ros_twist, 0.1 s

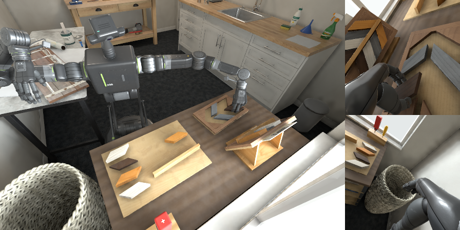R 327 -300 315, 0 0 -100, 100 0 0, 96, tips 15 -12 123, 21 106 124, 4 106 125, -13 107 122, -28 104 102. L 396 719 44, -6 3 -100, -92 38 7, 33, tips 15 -23 124, 24 -70 125, 6 -71 125, -10 -42 56, -22 -42 51. Base. Camera 1029 107 794, -65 20 -73, 26 96 3

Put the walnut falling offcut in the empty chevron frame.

right_twist: {linear: {x: 0.000, y: 0.000, z: 0.000}, angular: {x: 0.00, y: 0.00, z: 0.00}}
right_gripper: {position: 0.096}
right_thumb: {thumb_x: 0.000, thumb_y: 0.000, thumb_z: 0.000}
right_index: {index_x: 0.000, index_y: 0.000, index_z: 0.000}
right_middle: {middle_x: 0.000, middle_y: 0.000, middle_z: 0.000}
right_ring: {ring_x: 0.000, ring_y: 0.000, ring_z: 0.000}
right_little: {little_x: 0.000, little_y: 0.000, little_z: 0.000}
left_twist: {linear: {x: 0.003, y: 0.001, z: -0.028}, angular: {x: 0.12, y: 0.21, z: -0.02}}
left_gripper: {position: 0.019}
left_thumb: {thumb_x: 0.000, thumb_y: 0.000, thumb_z: 0.000}
left_index: {index_x: 0.000, index_y: 0.000, index_z: 0.000}
left_middle: {middle_x: 0.000, middle_y: 0.000, middle_z: 0.000}
left_ring: {ring_x: 0.000, ring_y: 0.000, ring_z: 0.000}
left_little: {little_x: 0.000, little_y: 0.000, little_z: 0.000}
cmd_vel: {linear: {x: 0.000, y: 0.000}, angular: {z: 0.00}}
